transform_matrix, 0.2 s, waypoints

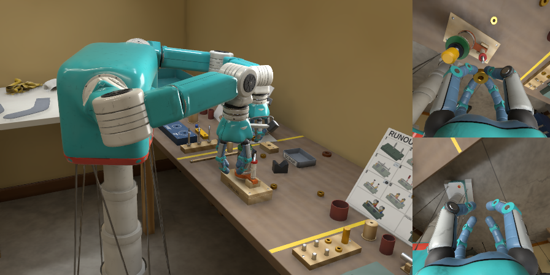R 352 -390 321, 0 1 -100, -74 -67 -1, 28, tips 0 -21 123, 21 0 123, 0 21 123, -21 0 123. L 465 34 226, 0 0 -100, 99 17 0, 20, tips 0 16 123, 17 0 123, 0 -18 123, -17 0 122. Base. Camera 257 -1311 771, 3 93 -38, 100 -2 3
right matrix: 0.670 -0.742 0.003 0.352 -0.742 -0.670 0.011 -0.390 -0.006 -0.010 -1.000 0.321; gripper: 0.028; thumb: 0.000 -0.021 0.123; index: 0.021 0.000 0.123; middle: 0.000 0.021 0.123; ring: -0.021 0.000 0.123
left matrix: -0.172 0.985 -0.002 0.465 0.985 0.172 -0.004 0.034 -0.004 -0.003 -1.000 0.226; gripper: 0.020; thumb: 0.000 0.016 0.123; index: 0.017 0.000 0.123; middle: 0.000 -0.018 0.123; ring: -0.017 0.000 0.122
base: 0.000 0.000 0.000

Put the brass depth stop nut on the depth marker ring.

right matrix: 0.667 -0.745 0.002 0.352 -0.745 -0.667 0.007 -0.390 -0.004 -0.007 -1.000 0.322; ring: -0.021 0.000 0.124
left matrix: -0.171 0.985 -0.001 0.465 0.985 0.171 -0.008 0.034 -0.007 -0.002 -1.000 0.214; gripper: 0.005; thumb: 0.000 0.000 0.114; index: -0.004 -0.001 0.111; middle: 0.000 0.005 0.110; ring: 0.004 -0.001 0.110
base: 0.000 0.000 -0.001
